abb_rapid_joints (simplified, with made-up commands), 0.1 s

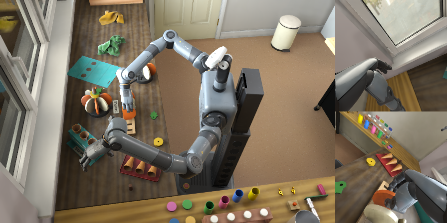R joints 93 60 -91 96 136 -54 -64, 551 -70 137, 1 1 -100, -19 98 1, 17, tips 17 29 123, 25 64 125, 6 63 124, -13 40 67. L joints 77 87 -40 70 -106 90 -156, 603 452 426, 0 0 -100, -91 -42 0, 96, tips 17 13 122, 29 -106 123, 6 -107 125, -18 -107 121. Torso joints 612. Base. Camera 306 1055 1541, 1 -62 -78, -100 -4 3
T_ROB_R: MoveAbsJ [92.7,59.8,-91.3,96.1,136.0,-54.5,-63.5], v10, fine, tool0;
T_ROB_R: g_MoveTo 17.4;
T_ROB_R: Set_thumb [17.0,29.5,122.9];
T_ROB_R: Set_index [25.0,63.6,124.5];
T_ROB_R: Set_middle [5.6,63.1,124.2];
T_ROB_R: Set_ring [-13.1,40.3,66.7];
T_ROB_L: MoveAbsJ [77.1,87.0,-40.0,70.1,-105.8,90.2,-156.5], v10, fine, tool0;
T_ROB_L: g_MoveTo 96.0;
T_ROB_L: Set_thumb [16.9,12.6,122.0];
T_ROB_L: Set_index [29.1,-106.0,123.5];
T_ROB_L: Set_middle [5.6,-106.9,124.6];
T_ROB_L: Set_ring [-18.0,-107.0,121.0];
Set_torso [611.9];
Set_base [0.0,0.0,0.0];

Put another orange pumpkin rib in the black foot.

T_ROB_R: MoveAbsJ [92.3,59.6,-91.3,96.2,135.7,-54.1,-63.6], v40, fine, tool0;
T_ROB_R: g_MoveTo 11.3;
T_ROB_R: Set_thumb [16.9,31.8,122.9];
T_ROB_R: Set_index [25.0,58.7,124.5];
T_ROB_R: Set_middle [5.6,59.2,124.2];
